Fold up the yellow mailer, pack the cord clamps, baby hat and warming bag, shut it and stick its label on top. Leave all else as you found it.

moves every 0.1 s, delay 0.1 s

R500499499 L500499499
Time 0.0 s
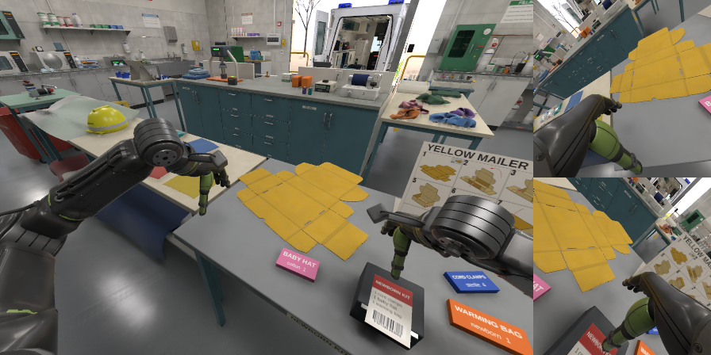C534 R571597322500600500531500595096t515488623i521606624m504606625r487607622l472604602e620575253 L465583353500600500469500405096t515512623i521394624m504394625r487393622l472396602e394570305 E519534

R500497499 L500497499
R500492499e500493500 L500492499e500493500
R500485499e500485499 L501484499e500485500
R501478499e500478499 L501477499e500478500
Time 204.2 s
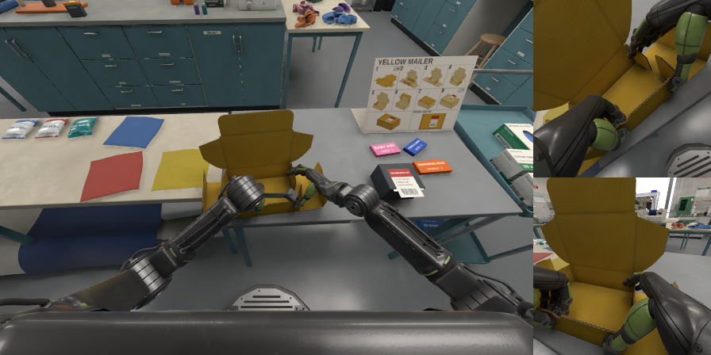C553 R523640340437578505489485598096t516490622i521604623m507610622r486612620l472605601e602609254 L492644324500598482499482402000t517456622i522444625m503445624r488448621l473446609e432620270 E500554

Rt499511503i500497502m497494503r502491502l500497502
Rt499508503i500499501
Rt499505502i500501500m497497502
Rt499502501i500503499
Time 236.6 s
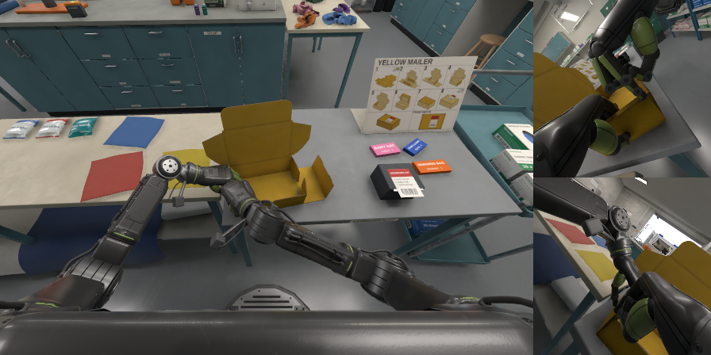C553 R473635326480593531451463579000t521544580i519539621m506544574r490541566l478538560e565620271 L469647342527596507406528479013t515465623i521438625m503438624r488435621l472436609e409613267 E500554

Ri498502501
Ri498504501
Ri497504502
hold
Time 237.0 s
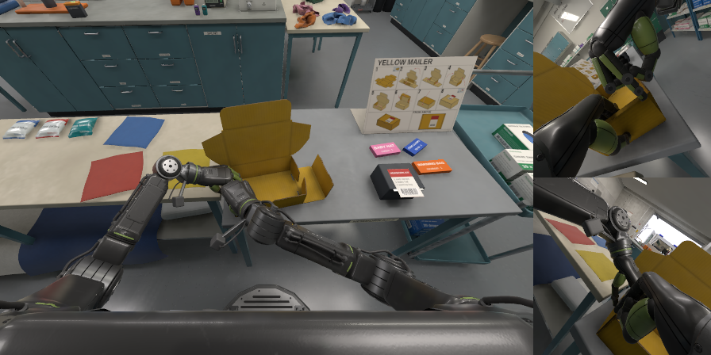C553 R473635326480593530451463579000t521543581i518541622m506544574r490541566l478538560e565620271 L468647342527596507406528479013t515466623i521438625m503438624r488435621l472437609e409613268 E500554

Ri497504501
R504522504
R504523504i497505501
Ri496507502
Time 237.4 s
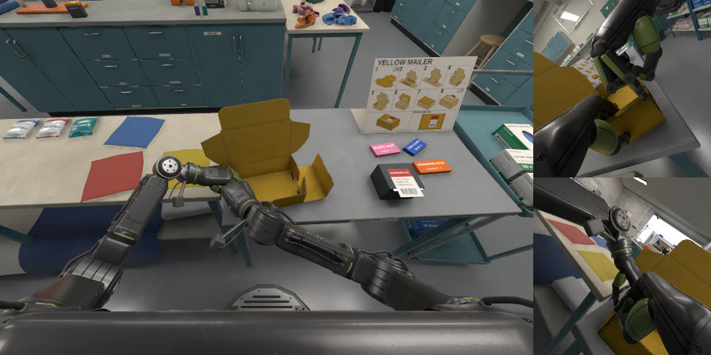C553 R473635326479593531451463579000t521542581i518541622m506544574r490541566l478538560e565620271 L468647342527596507406528479013t514466623i521438625m503438624r488435621l472437609e409613268 E500554

R504523505
Ri496508502
Ri496509502 Lt502495499i500505499m501505499l500501500
Ri495509503
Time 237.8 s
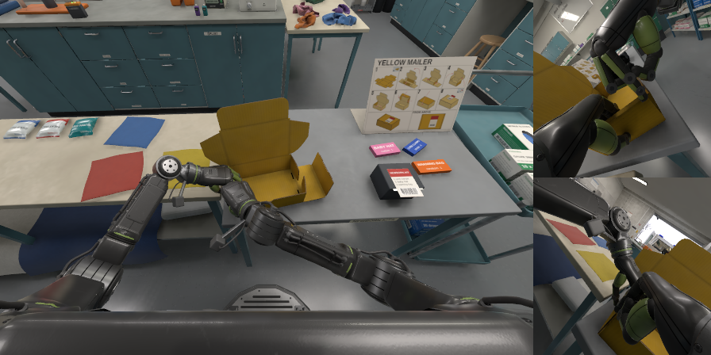C553 R473635326479593531451463579000t521542581i518542622m506544574r490541566l478538560e565620271 L468647342527596507406528479013t514466623i521438625m503438624r488435621l472437609e409613268 E500554

R505525505i495510503e504500498
R505528505i495510503
Ri495511503
hold
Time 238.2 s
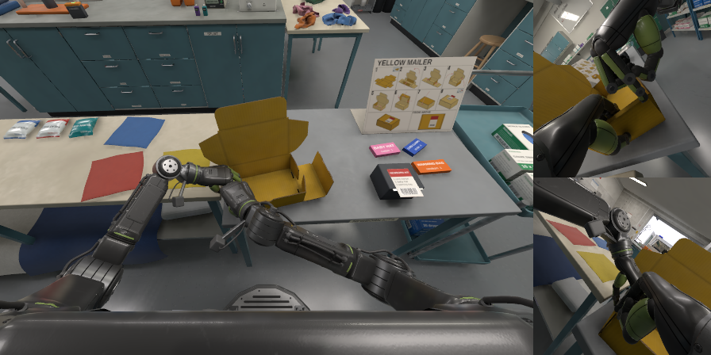C553 R473635326479593531451462578000t521543581i518543623m506544574r490541566l478538560e565620271 L468647343527596507406528478012t515466624i521439625m504439624r488435621l472437609e409613268 E500554

Ri494512503
Ri494513503
R507526507 Lt502490497i500506498m500505498l501502500
R506519506i493514503 Lt504477491i499513495m500509496r500502500l501502499
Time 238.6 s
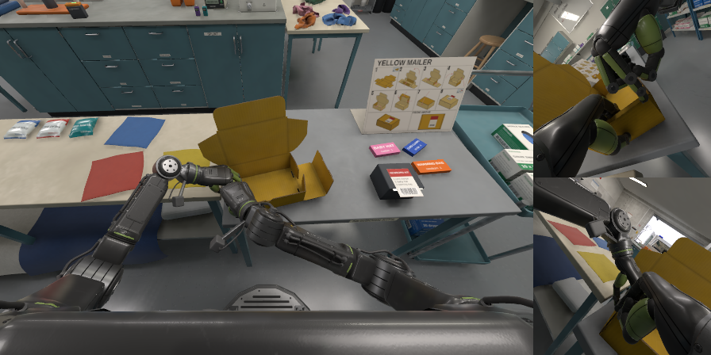C553 R473635326479593531451462578000t521543581i518544623m506544574r490541566l478538560e565620272 L468647343527596507406528478012t514466623i521439625m504439624r488435621l472438609e409613268 E500554

R505511505i494513503 Lt506465482i499520492m501513494r500503499l501503499
R502502504i494513503 Lr500503499
R500494503i493515503 Li499520491m501513494r500503500
R498485500i493514502 Lm500514494
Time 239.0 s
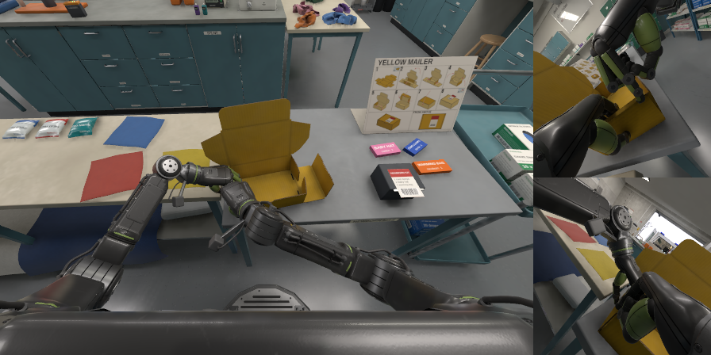C554 R474634325482594529451466580000t521544580i516553626m506544574r490541566l478538560e564620271 L469647341527596506406528479009t516463623i523439625m504439624r488437620l473437609e409613266 E500554

R498480497i499501500
R500487497i501493498 Lr500504499
Ri501492498
hold
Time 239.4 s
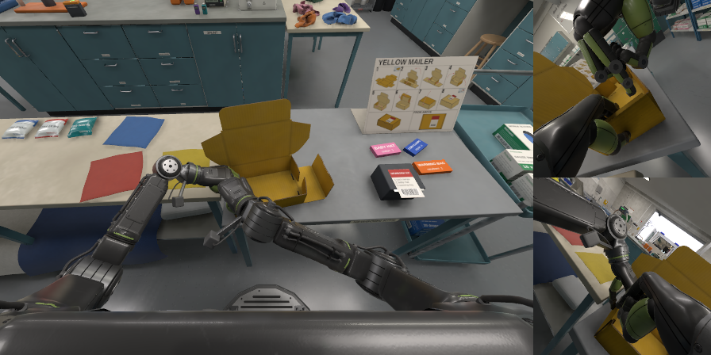C554 R473629324482594529451466580000t521544580i517548624m506544574r490541566l478538560e563619272 L469647341527596507406528479009t516463623i523439625m503439624r487438621l473437609e409613267 E500554

hold
R505506503500498500500
R509513506500496500500 Lt505468483i497521491r501505499
R508514505e515497501
